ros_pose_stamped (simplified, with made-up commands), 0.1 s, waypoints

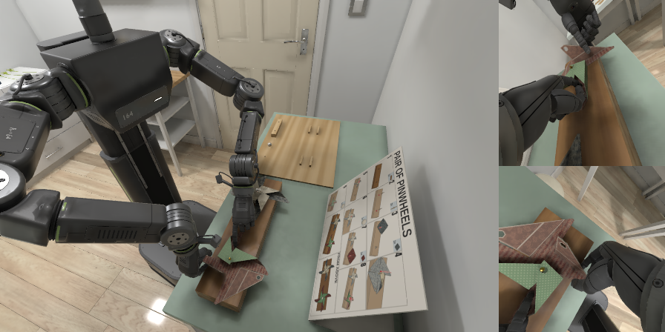R 493 -210 833, -5 60 -80, 6 -80 -60, 10, tips 12 25 105, 12 58 106, 5 37 63, -8 34 55, -18 33 50. L 510 -75 810, 2 -4 -100, -49 87 -5, 0, tips 28 -65 80, 24 -94 102, 5 -34 54, -8 -32 49, -18 -31 46. Base. Camera 782 -376 1438, -43 60 -67, 84 54 -6
right_pose: {position: {x: 0.4934, y: -0.2103, z: 0.8327}, orientation: {x: -0.948, y: -0.034, z: 0.014, w: 0.317}}
right_gripper: {position: 0.0099}
right_thumb: {thumb_x: 0.0125, thumb_y: 0.0247, thumb_z: 0.1045}
right_index: {index_x: 0.0120, index_y: 0.0577, index_z: 0.1061}
right_middle: {middle_x: 0.0054, middle_y: 0.0367, middle_z: 0.0629}
right_ring: {ring_x: -0.0079, ring_y: 0.0340, ring_z: 0.0550}
right_little: {little_x: -0.0179, little_y: 0.0327, little_z: 0.0497}
left_pose: {position: {x: 0.5101, y: -0.0749, z: 0.8099}, orientation: {x: -0.254, y: 0.967, z: -0.023, w: 0.003}}
left_gripper: {position: 0.0000}
left_thumb: {thumb_x: 0.0277, thumb_y: -0.0654, thumb_z: 0.0796}
left_index: {index_x: 0.0240, index_y: -0.0937, index_z: 0.1015}
left_middle: {middle_x: 0.0046, middle_y: -0.0337, middle_z: 0.0538}
left_ring: {ring_x: -0.0082, ring_y: -0.0317, ring_z: 0.0495}
left_little: {little_x: -0.0184, little_y: -0.0314, little_z: 0.0456}
base: {forward: 0.0000, left: 0.0000, turn_left: 0.000}

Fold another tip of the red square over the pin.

right_pose: {position: {x: 0.4900, y: -0.2394, z: 0.8360}, orientation: {x: -0.948, y: -0.036, z: 0.012, w: 0.317}}
right_gripper: {position: 0.0068}
right_thumb: {thumb_x: 0.0123, thumb_y: 0.0246, thumb_z: 0.1045}
right_index: {index_x: 0.0130, index_y: 0.0497, index_z: 0.1041}
right_middle: {middle_x: 0.0055, middle_y: 0.0362, middle_z: 0.0630}
right_ring: {ring_x: -0.0079, ring_y: 0.0340, ring_z: 0.0549}
right_little: {little_x: -0.0178, little_y: 0.0327, little_z: 0.0496}
left_pose: {position: {x: 0.5099, y: -0.0746, z: 0.8076}, orientation: {x: -0.248, y: 0.969, z: -0.014, w: 0.004}}
left_thumb: {thumb_x: 0.0282, thumb_y: -0.0661, thumb_z: 0.0794}
left_index: {index_x: 0.0241, index_y: -0.0899, index_z: 0.1029}
left_middle: {middle_x: 0.0046, middle_y: -0.0337, middle_z: 0.0537}
left_ring: {ring_x: -0.0081, ring_y: -0.0312, ring_z: 0.0498}
left_little: {little_x: -0.0178, little_y: -0.0311, little_z: 0.0456}
base: {forward: 0.0000, left: 0.0003, turn_left: 0.000}
